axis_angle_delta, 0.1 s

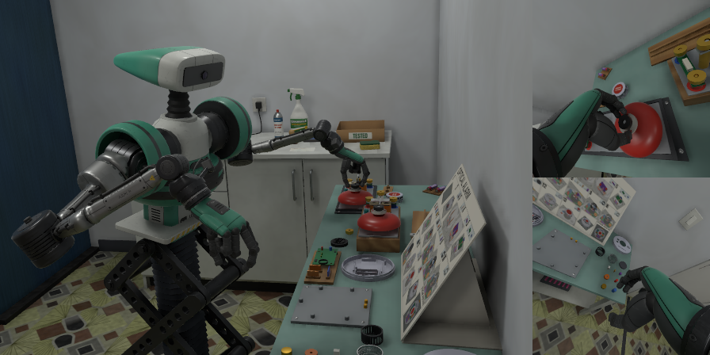R 429 -362 192, 0 0 -100, 100 9 0, 49, tips 15 14 124, 24 79 125, 6 79 125, -10 40 66, -21 39 60. L 355 541 82, 0 -1 -100, -80 -60 0, 34, tips 15 -22 125, 23 -71 126, 6 -71 125, -10 -40 64, -21 -39 58. Base. Camera 995 -1192 648, -48 83 -28, 88 48 -7

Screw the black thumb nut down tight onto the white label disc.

right position: 0.1 0.0 0.0; gripper: 5.0; thumb: 0.0 0.0 0.0; index: 0.0 0.0 0.0; middle: 0.0 0.0 0.0; little: -0.1 0.0 -0.1
left position: 0.1 0.0 0.0; rotation: 0.01 0.02 1.00 30.6; gripper: 2.2; thumb: 0.0 -0.6 0.0; index: 0.0 0.7 0.0; middle: 0.0 0.5 0.0; ring: 0.0 0.0 0.1; little: 0.0 0.0 0.0
base: 0.0 0.0 0.0
